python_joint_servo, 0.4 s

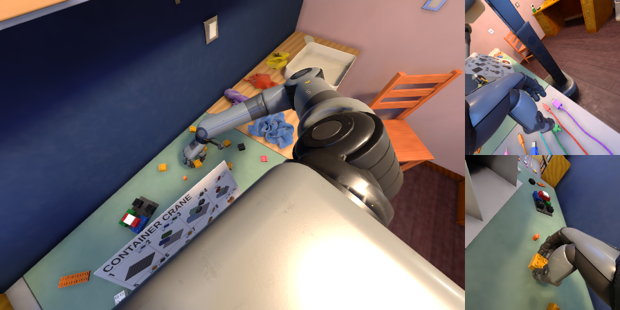R joints 44 60 -79 97 99 -30 -52, 490 -165 42, 1 1 -100, 20 98 1, 27, tips 17 24 123, 25 68 124, 6 67 124, -13 40 61. L joints -58 50 33 92 97 -96 -140, 17 580 106, -1 0 -100, 12 99 0, 50, tips 17 -13 124, 27 -80 125, 6 -80 124, -13 -40 67. Torso joints 779. Base. Camera 101 -44 737, 38 -34 -86, -66 -75 0
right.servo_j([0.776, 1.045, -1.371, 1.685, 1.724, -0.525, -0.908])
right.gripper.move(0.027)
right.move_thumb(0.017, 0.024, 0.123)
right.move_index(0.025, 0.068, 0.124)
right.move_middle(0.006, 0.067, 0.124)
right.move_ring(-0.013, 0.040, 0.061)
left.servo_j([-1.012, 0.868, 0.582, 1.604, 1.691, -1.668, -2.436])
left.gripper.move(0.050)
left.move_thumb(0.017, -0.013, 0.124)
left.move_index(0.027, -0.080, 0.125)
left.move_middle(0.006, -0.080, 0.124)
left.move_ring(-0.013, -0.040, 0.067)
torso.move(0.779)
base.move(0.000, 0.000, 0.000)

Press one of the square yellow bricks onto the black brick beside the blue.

right.servo_j([0.837, 1.101, -1.359, 1.763, 1.780, -0.604, -0.947])
right.gripper.move(0.013)
right.move_thumb(0.018, 0.033, 0.122)
right.move_index(0.025, 0.062, 0.123)
right.move_middle(0.006, 0.063, 0.123)
right.move_ring(-0.013, 0.041, 0.058)
left.servo_j([-1.011, 0.869, 0.582, 1.603, 1.692, -1.669, -2.436])
